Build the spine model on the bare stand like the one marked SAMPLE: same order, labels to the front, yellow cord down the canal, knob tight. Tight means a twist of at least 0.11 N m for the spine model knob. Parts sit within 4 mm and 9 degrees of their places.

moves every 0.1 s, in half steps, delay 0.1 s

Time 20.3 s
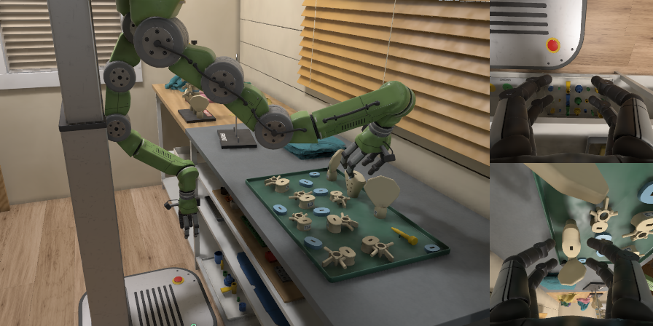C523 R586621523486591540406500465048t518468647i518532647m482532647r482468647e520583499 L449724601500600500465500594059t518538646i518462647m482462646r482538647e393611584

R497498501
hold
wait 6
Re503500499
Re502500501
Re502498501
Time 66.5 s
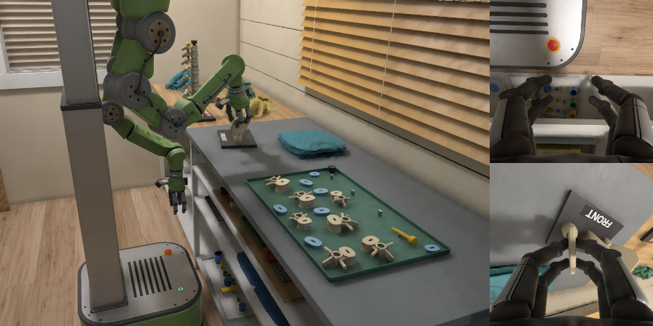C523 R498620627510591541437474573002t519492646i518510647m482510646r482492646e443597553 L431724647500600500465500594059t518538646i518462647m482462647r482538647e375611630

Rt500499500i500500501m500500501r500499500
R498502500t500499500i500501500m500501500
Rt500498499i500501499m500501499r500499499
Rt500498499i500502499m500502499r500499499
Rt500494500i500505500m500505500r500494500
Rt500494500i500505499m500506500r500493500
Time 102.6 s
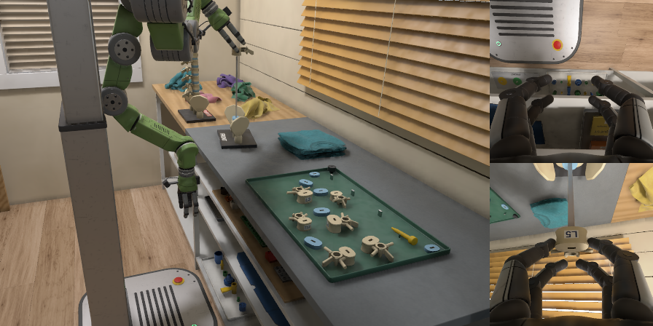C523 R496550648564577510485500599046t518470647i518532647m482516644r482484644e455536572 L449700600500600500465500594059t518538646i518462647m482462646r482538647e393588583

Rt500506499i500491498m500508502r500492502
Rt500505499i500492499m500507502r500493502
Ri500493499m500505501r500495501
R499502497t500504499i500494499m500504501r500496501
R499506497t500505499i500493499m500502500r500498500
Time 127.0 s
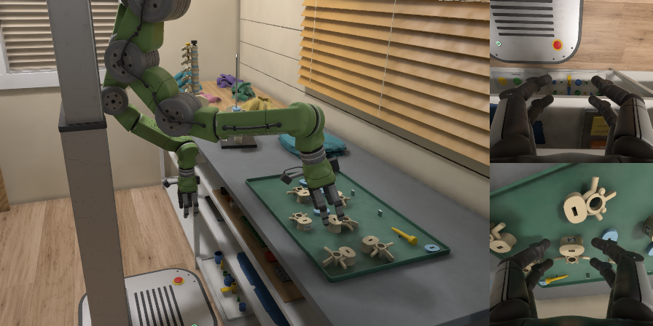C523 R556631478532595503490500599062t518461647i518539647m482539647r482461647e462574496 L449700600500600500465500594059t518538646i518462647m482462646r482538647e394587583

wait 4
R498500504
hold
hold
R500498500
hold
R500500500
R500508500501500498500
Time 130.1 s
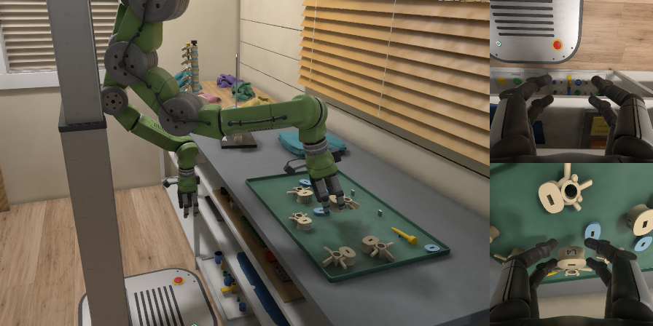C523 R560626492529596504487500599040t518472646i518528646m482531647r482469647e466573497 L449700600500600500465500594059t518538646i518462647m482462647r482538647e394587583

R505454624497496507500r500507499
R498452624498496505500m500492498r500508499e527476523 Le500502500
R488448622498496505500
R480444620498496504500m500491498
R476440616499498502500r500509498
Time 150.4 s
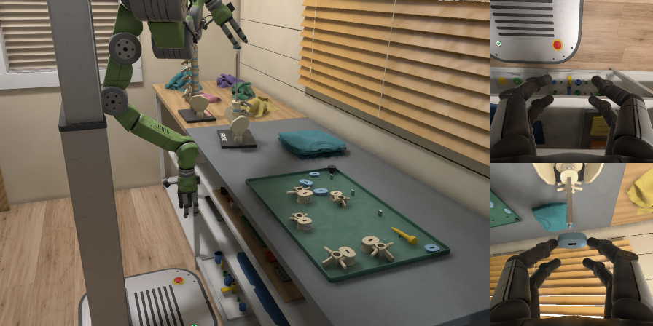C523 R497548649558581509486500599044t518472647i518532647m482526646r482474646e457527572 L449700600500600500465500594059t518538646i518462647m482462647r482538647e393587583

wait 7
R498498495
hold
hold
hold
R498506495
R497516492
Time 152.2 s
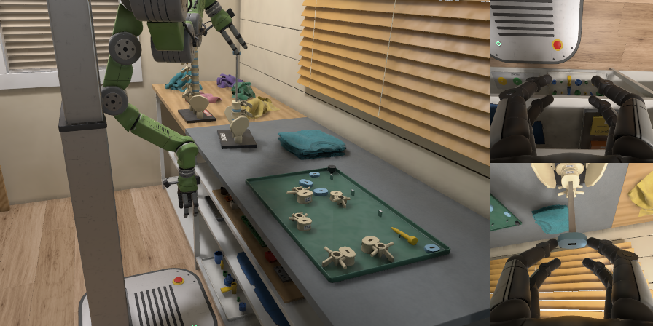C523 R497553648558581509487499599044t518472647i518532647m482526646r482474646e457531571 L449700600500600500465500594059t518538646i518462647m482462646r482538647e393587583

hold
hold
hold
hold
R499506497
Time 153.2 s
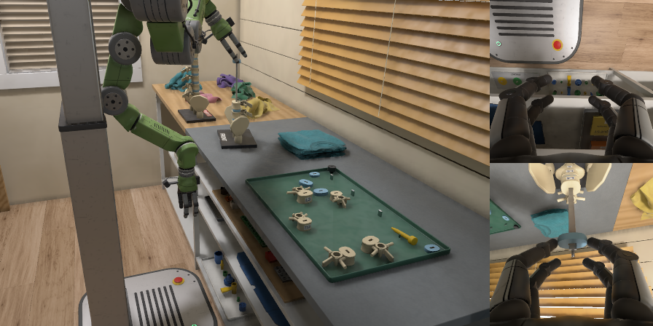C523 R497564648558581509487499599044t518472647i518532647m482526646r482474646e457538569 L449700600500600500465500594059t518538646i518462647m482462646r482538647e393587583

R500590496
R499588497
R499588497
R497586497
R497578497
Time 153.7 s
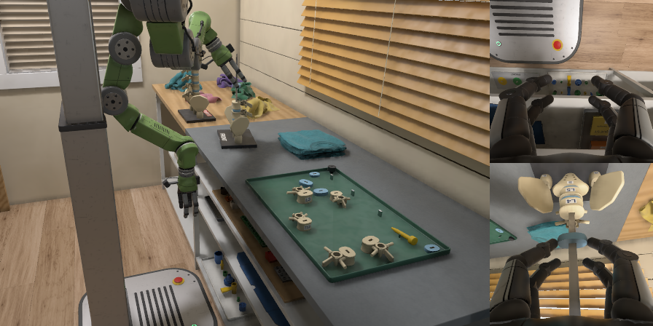C523 R497588648558581508487499599044t518472647i518532647m482526646r482474646e457550566 L449700600500600500465500594059t518538646i518462647m482462647r482538647e393587583

R499564497
R499540497
R499520497i500497499
Rt500501500i500499500
Rt500499500i500501500
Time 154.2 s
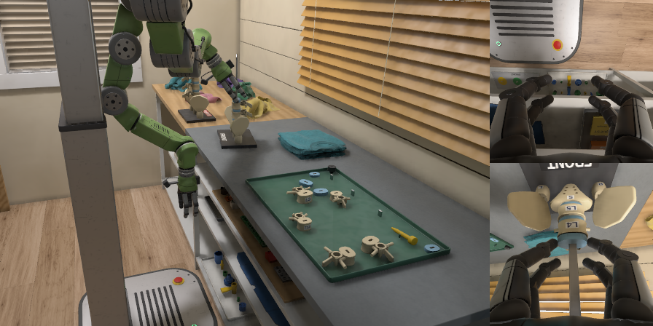C523 R497598648558581509487499599044t518472647i518532647m482526646r482474646e457553565 L449700600500600500465500594059t518538646i518462647m482462647r482538647e393587583

Rt500498500i500502500m500502500r500498500
Rt500498500i500502500m500503500r500497500
Rt500497500i500503500m500504500r500496500
Rt500494500i500506500m500507500r500492500
Rt500494499i500504499m500507500
Ri500501499r500494500
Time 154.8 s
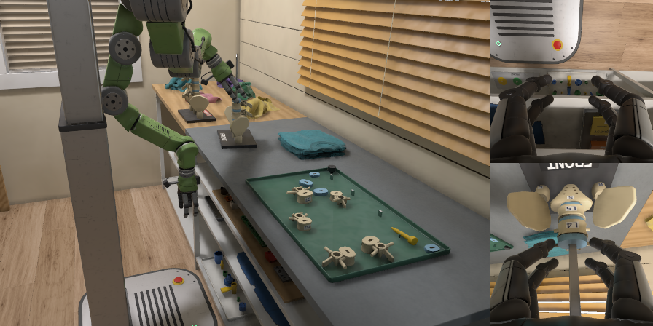C523 R497598648558581509487499599056t518466647i518538647m482533646r482467646e457554565 L449700600500600500465500594059t518538646i518462647m482462646r482538647e393587583

Rt500498500
Ri500498500
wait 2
R487496494m500501501
R473492492
R449484491
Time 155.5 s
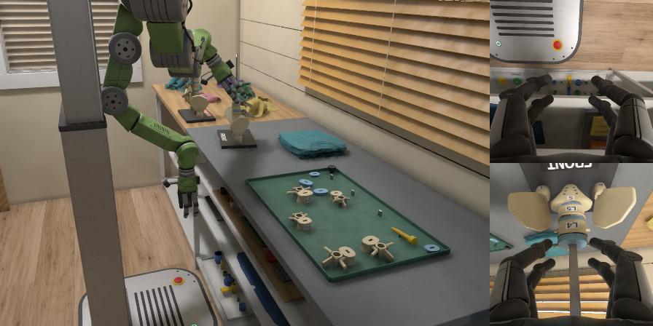C523 R495598647558581509487499599056t518464647i518536646m482536646r482464646e456554565 L449700600500600500465500594059t518538646i518462647m482462647r482538647e393587583

R429478488
R411474483
R407474479497498501500t500498500i500502500m500501500r500498500
R430478470493496501500e471492487 Le500502500
R466486459489494504500
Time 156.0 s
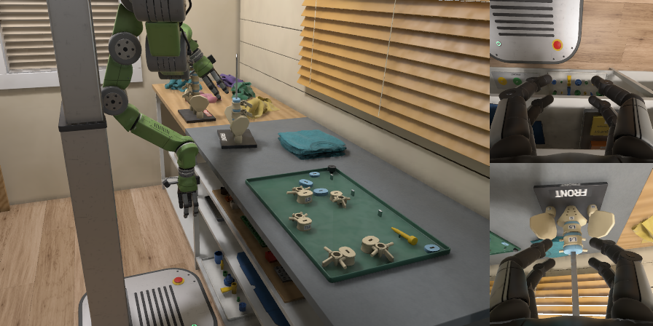C523 R474592643557581509485500599058t518463647i518537646m482537647r482463646e446554562 L449700600500600500465500594059t518538646i518462647m482462646r482538647e393587583

R515496441482492507500
R556504426476488509500
R581514413473484512500
R592518405470482513500
R592518400469480515500
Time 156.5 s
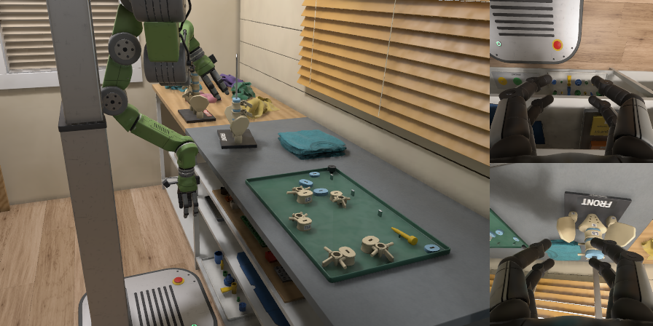C523 R487594623549587499471517594059t518462647i518537646m482537647r482463646e455560549 L449700600500600500465500594059t518538646i518462647m482462647r482538647e393587583

R587518396471478516500
R580520391472476518500
R576522385473474521500e532500431 Le501500498
R571524383476470525500e527498429
R565526380477468527500e522498429 Le504498502
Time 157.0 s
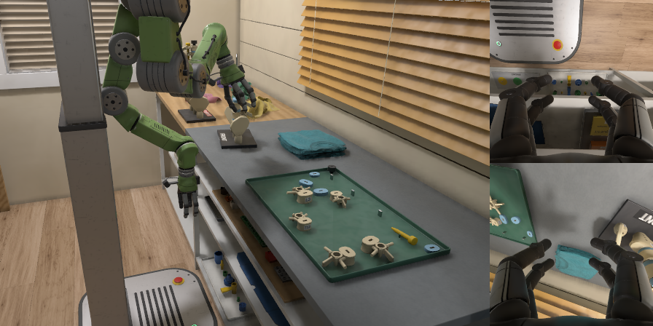C523 R507599595534593489445529578059t518462647i518537646m482537647r482463646e464562531 L449700600500600500465500594059t518538646i518462647m482462646r482538647e394587583

R560528378481466529500e515498430 Le502502501
R554532375485462530500
R550532376490458533500
R546536374496454535500
R545538378503448534500
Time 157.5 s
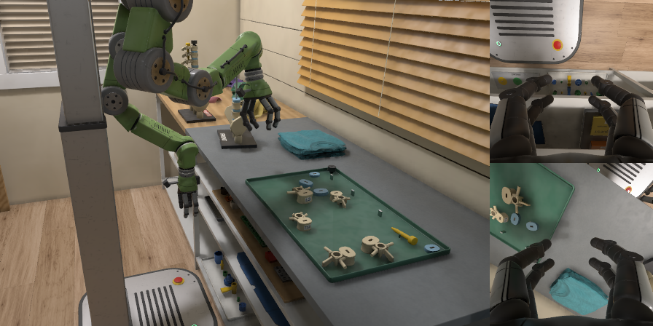C523 R520607566513598487417518553059t518462647i518537646m482537647r482463646e466562513 L449700600500600500465500594059t518538646i518462647m482462646r482538647e394587583

R543540381510446533500
R544540388517444527500
R546540394521444522500
R550540400526444516500
R556538407531448509500
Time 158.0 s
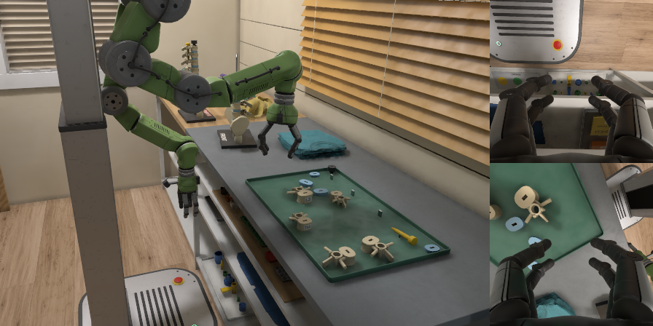C523 R531618537490600502401490506059t518462647i518537646m482537647r482463646e468562504 L449700600500600500465500594059t518538646i518462647m482462646r482538647e394587583

R555536413532452501500
R555532419530458496500
R551526428525464493500
R542522440521472492500
R530520456515480491500
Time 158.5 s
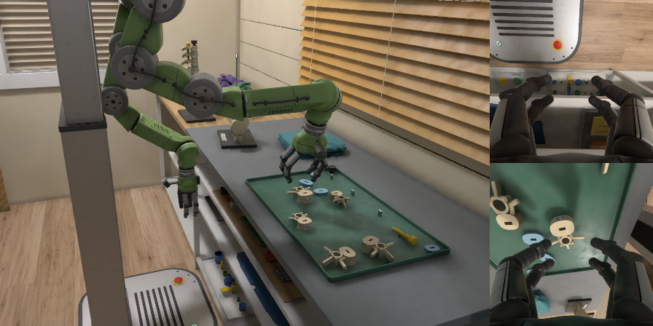C523 R545626516484596524407493465059t518462647i518537646m482537647r482463646e479563498 L449700600500600500465500594059t518538646i518462647m482462646r482538647e394587583

R520520469509488493500e520498489
R510516482504494495500
R503510493502496496500
R501504498501498498500
R500500500
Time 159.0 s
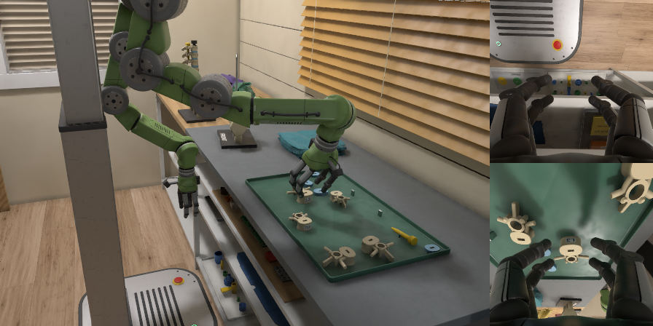C523 R550631511485595529410500456059t518462647i518537646m482537647r482463646e482563497 L449700600500600500465500594059t518538646i518462647m482462646r482538647e394587583

hold
hold
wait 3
R498498504
hold
hold
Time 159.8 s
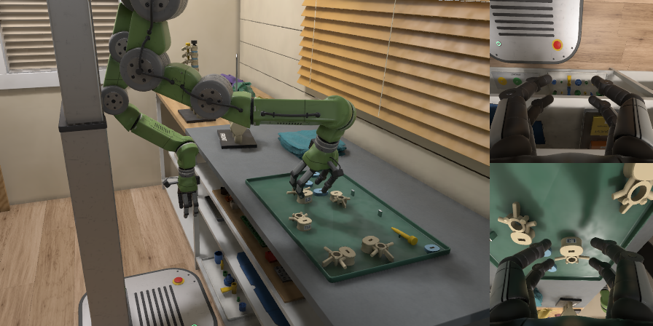C523 R550631511486595529410500456059t518462647i518537646m482537647r482463646e482563497 L449700600500600500465500594059t518538646i518462647m482462647r482538647e394587583

hold
R497508501
R497520503
R497532503500498500500
R497538501t500503500i500497500m500497500r500503500
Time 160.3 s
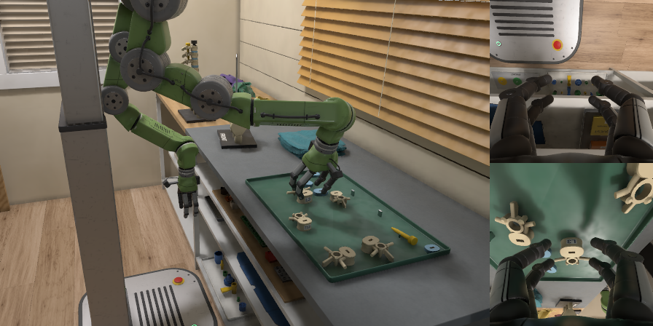C523 R550634511485595529410500456059t518462647i518537646m482537647r482463646e483564497 L449700600500600500465500594059t518538646i518462647m482462647r482538647e394587583

R497532501t500509500i500492500m500495500r500508500
R498518499t500511500i500490500m500495500r500510500
Rt500505500i500495500m500495500r500505500
R498502499t500504500i500495500m500495500r500505500
Rt500501500i500499500m500498500r500501500
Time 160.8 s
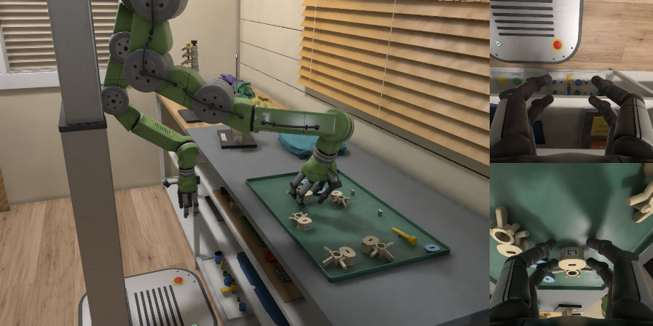C523 R549639512485595529410500456043t518471647i518530646m482532647r482470647e483566497 L449700600500600500465500594059t518538646i518462647m482462646r482538647e394587583

Rt500513497i500483496m500483496r500517496
Rt500523492i500468488m500468488r500532488
Rt500524490i500466486m500463485r500536485
R498498499t500490502i500511503m500497500r500501500
R498488499i500523509r500500501
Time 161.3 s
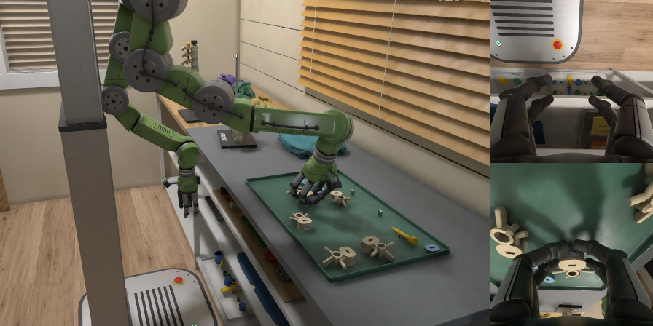C523 R549640512485594529410500455000t518490641i518504638m482530646r482472646e483566497 L449700600500600500465500594059t518538646i518462647m482462646r482538647e394587583

Rt500483506m500496500
R497492501m500495500r500503500
Rm500494500
Rr500505499
Rm500494499
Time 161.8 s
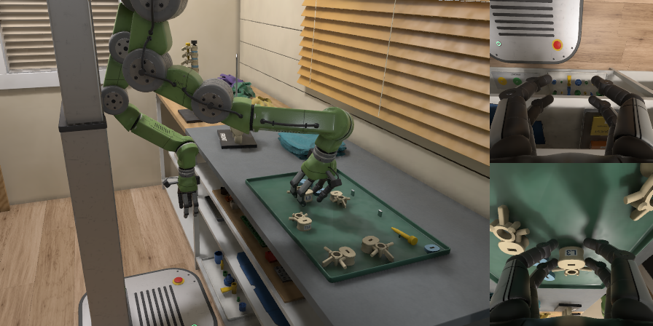C523 R549638512485595529410500455038t518473647i518527647m482529647r482470647e483566497 L449700600500600500465500594059t518538646i518462647m482462647r482538647e394587583

R498496499r500506499
R500492500m500493498r500507499
R500476509497504501500
R499456523493508501500m500493498r500508498
R495440546488518503500m500493498r500509498
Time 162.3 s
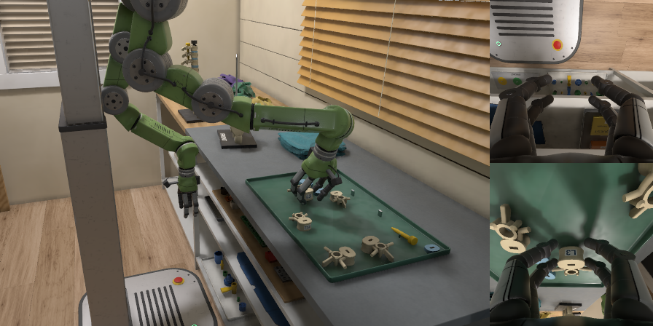C523 R550635513485595528410499457038t518473647i518527647m482529647r482470647e482564498 L449700600500600500465500594059t518538646i518462647m482462647r482538647e394587583

R493432571480530506500m500492498
R485430594474542508500r500510498
R478432610473548506500
R470432614473550501500m500491498
R465428611475552498500r500511498
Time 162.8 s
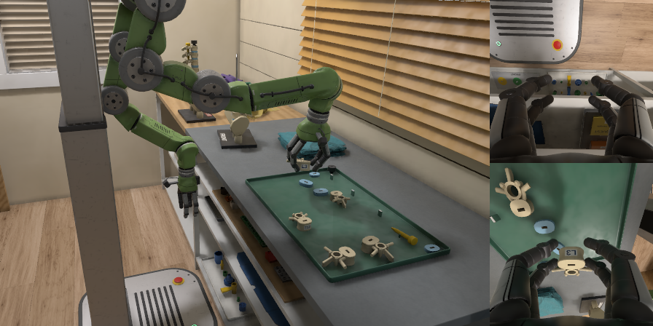C523 R546618535489599512401490491038t518473647i518527647m482529647r482470647e479560507 L449700600500600500465500594059t518538646i518462647m482462646r482538647e394587583

R459424609480552496500r500511497
R454422604484552493500m500490497r500512497
R453418602488550488500
R452416599491548485500m500489497r500512497
R452418599493546486500
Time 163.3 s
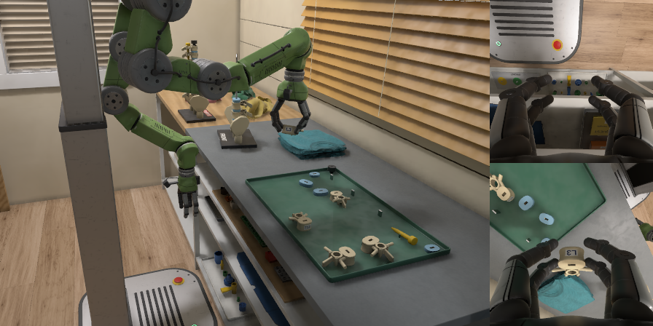C523 R535597563499600498408500539038t518473647i518527647m482529647r482471647e477554519 L449700600500600500465500594059t518538646i518462647m482462647r482538647e394587583

R452420599497544486500m500488497r500513497
R450418598500544485500
R450420598503542484500m500487497
R450422600506538485500e491448561 Le500500500
R448424599509536484500r500514497e490444563
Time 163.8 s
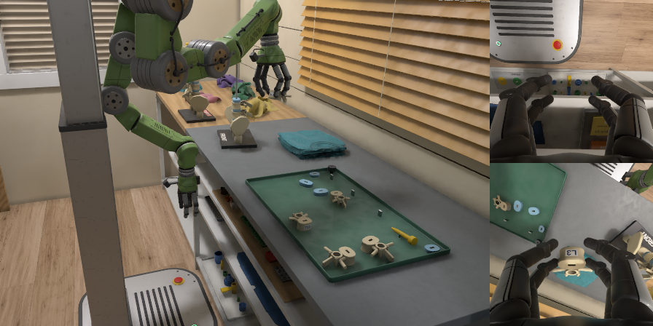C523 R522574592514599494434513574038t518473647i518527647m482529647r482471647e476541535 L449700600500600500465500594059t518538646i518462647m482462647r482538647e394587583

R446426599511534485500m500486497r500514496e484438563 Le504498502
R445428600512532488500e481434564 Le502502501
R443432600514530489500m500485497r500515496e479442569
R443432600514530489500e477452573
R443440595516528489500e477460573
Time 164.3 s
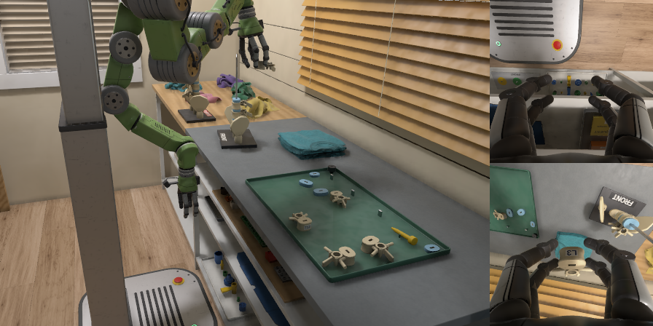C523 R509557617523597497459513590038t518473647i518527647m482529647r482472647e471525554 L449700600500600500465500594059t518538646i518462647m482462646r482538647e394586583

R444444589515524491500m500484496r500515496e474464569
R449452576514518493500e475468561
R457460564513516495500m500483496e478474551
R463468554511512496500r500516496e480476541
R469474545511510496500m500482496e482472531 Le501502498
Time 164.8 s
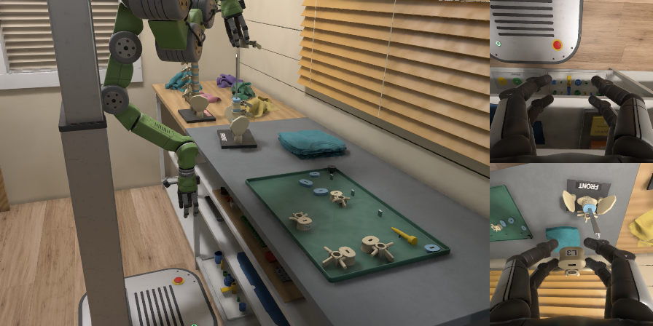C523 R495544639530595501479505598038t518473647i518527647m482529647r482472647e465515569 L449700600500600500465500594059t518538646i518462647m482462646r482538647e394587583

R474486534510508498500
R479500528507506499500m500482495
R488512519505504498500r500517496
R492522509m500481495
R497526503
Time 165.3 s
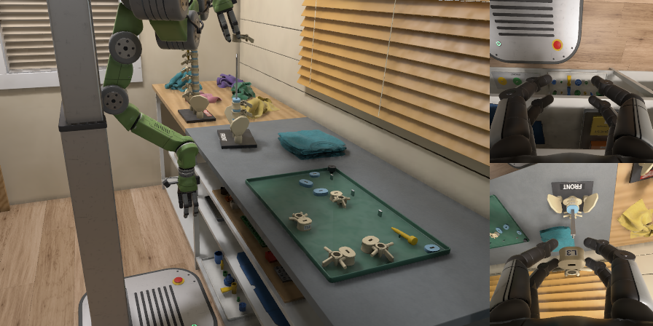C523 R490544647532595504485501599038t518473647i518527647m482529647r482471647e462514574 L449700600500600500465500594059t518538646i518462647m482462646r482538647e394587583

R498520499
R499514497m500481494r500518495
R499506497r500519495
R500504496
Rm500481494
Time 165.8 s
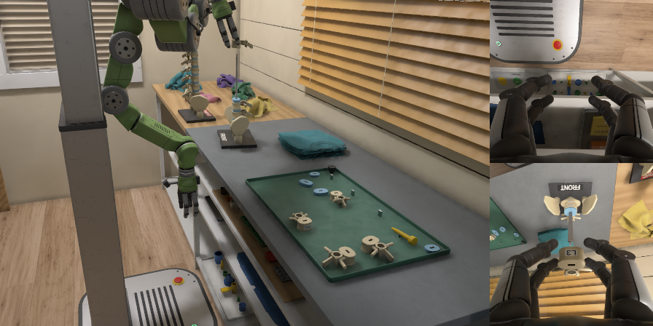C523 R490548648532595505485500599038t518473647i518527647m482528647r482471647e462517574 L449700600500600500465500594059t518538646i518462647m482462647r482538647e394587583

Rm500480494r500520495
hold
Rr500521494
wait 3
Rm500479494r500522494
R498498495
R499498493r500523493
Rm500479493
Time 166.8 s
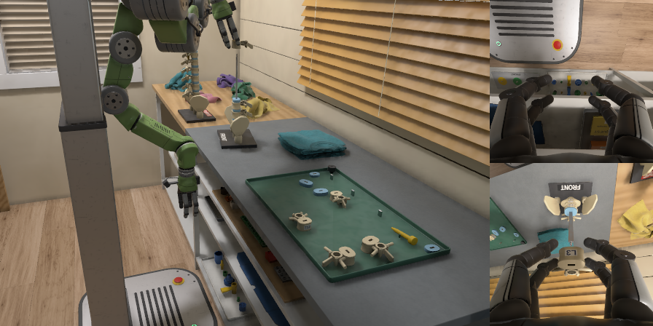C523 R490548647532595505485500599038t518473647i518527647m482528647r482471647e462518573 L449700600500600500465500594059t518538646i518462647m482462647r482538647e394587583

hold
hold
R499508497501500494500r500524493
R499518497500500489500m500478493r500524492
R499526497500500491500
R499524497501502494500
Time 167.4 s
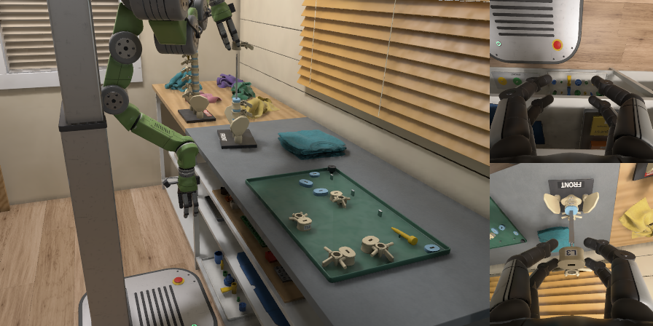C523 R490551647537593505485501599038t518473647i518527647m482528647r482471647e460522573 L449700600500600500465500594059t518538646i518462647m482462646r482538647e394587583

R499520497r500525492
R497510497
R499502497m500477493
hold
hold
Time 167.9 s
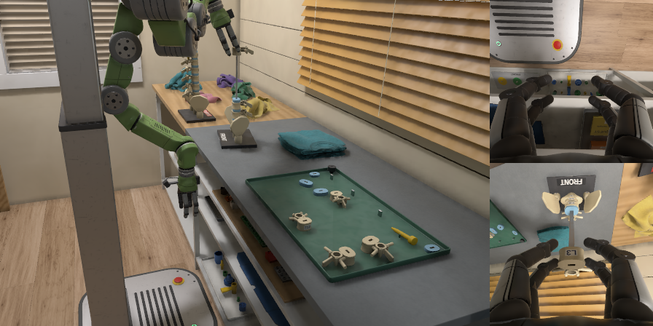C523 R490555647538592504486501599038t518473647i518527647m482528647r482471647e460524573 L449700600500600500465500594059t518538646i518462647m482462646r482538647e394587583

hold
Rm500477492r500526491
hold
Rm500476492
Rr500526491
R497500497
R497504497r500527491
R499512497m500475492
R499530497
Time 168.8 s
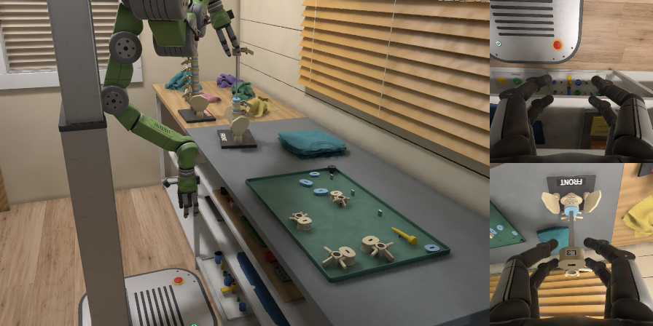C523 R490556648538592505486501599038t518473647i518527647m482528647r482472647e460525573 L449700600500600500465500594059t518538646i518462647m482462646r482538647e394587583

R499550497
R497566497
R497578497m500474492
R499584497m500474491r500528490
R499584497
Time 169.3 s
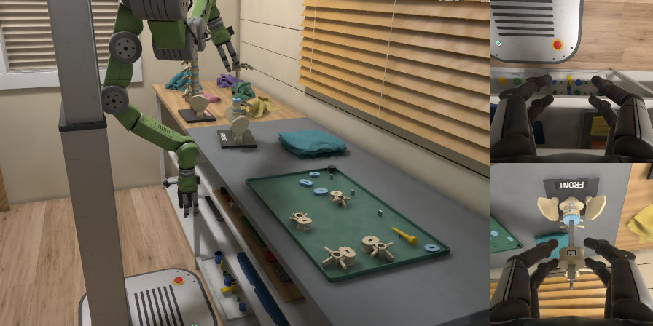C523 R490576648538592504486502599038t518473647i518527647m482528647r482472647e460537571 L449700600500600500465500594059t518538646i518462647m482462647r482538647e394587583

R497584497
R497582497
R499574497m500473491
R499560497r500529490
R497536497
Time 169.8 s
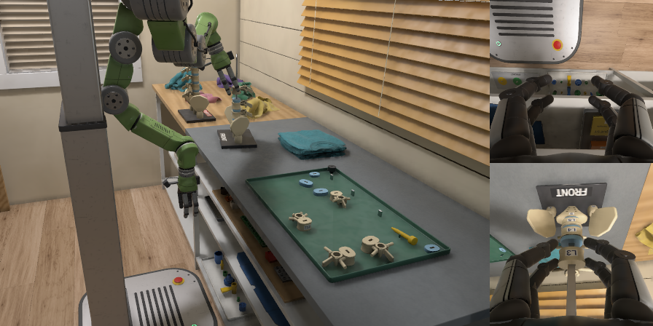C523 R490596647538592504486502599038t518473647i518527647m482528647r482472647e460547569 L449700600500600500465500594059t518538646i518462647m482462647r482538647e394587583

R497516497t500497500i500503500m500476492r500526491
R497506497t500492500i500509500m500482494r500520493
Rt500488500i500512500m500487495r500515494
Rm500489496r500512495
Rm500491496r500510496
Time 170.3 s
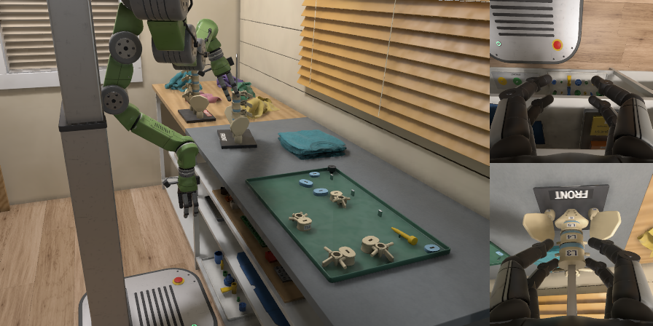C523 R490597647538592505486501599059t518462647i518537647m482529646r482472646e459549568 L449700600500600500465500594059t518538646i518462647m482462646r482538647e394587583

Rm500492497r500508497
Rm500494498r500506498
Ri500501500m500496499r500504499
Rm500498499r500502499
Rm500500499r500501500
Rm500501500r500499500
Rm500503501r500497501
Rm500504501r500495501
Rm500506501r500494501
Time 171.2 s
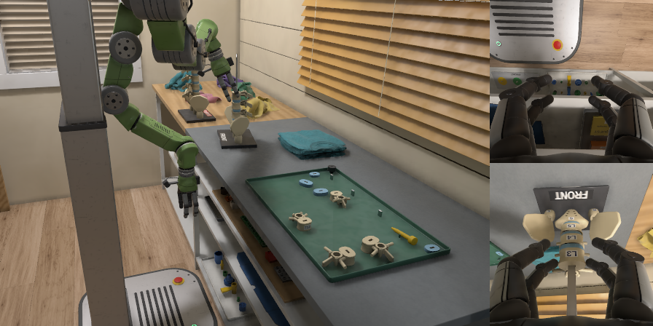C523 R490597647538592505486501599063t518461647i518539647m482533645r482468646e459549568 L449700600500600500465500594059t518538646i518462647m482462647r482538647e394587583

R501498498m500506501r500493501
Rm500505501
hold
Rr500498500
hold
hold
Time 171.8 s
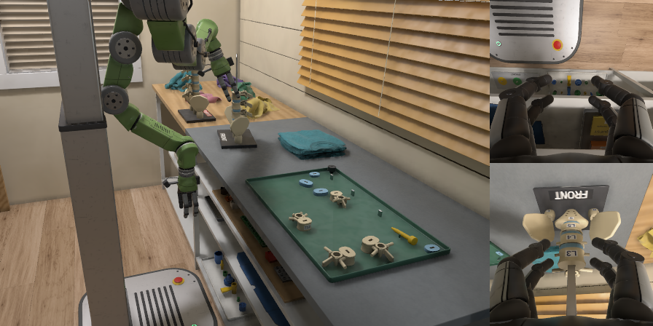C523 R490597648538592504486501599063t518461647i518539647m482539647r482461647e459548568 L449700600500600500465500594059t518538646i518462647m482462646r482538647e394587583

R489490495
R476482494
R456470490
R445460485t500502500i500498500m500498500r500502500
R447460470498502499500t500506499i500491499m500491499r500509499e474494484 Le500502500
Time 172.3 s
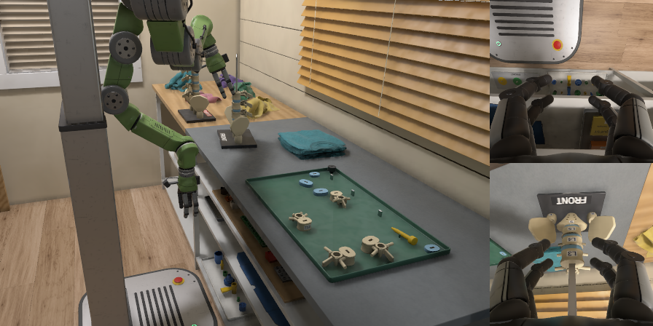C523 R481590645538592505486501599061t518461647i518539647m482539647r482461647e456549567 L449700600500600500465500594059t518538646i518462647m482462647r482538647e394587583

R464468454499506497500t500502500i500498500m500498500r500502500
R494484430499508497500t500508499i500489499m500489499r500510499
R526500411498512499500t500498500i500503500m500503500r500497500
R550516395498516499500
R562524387497518497500
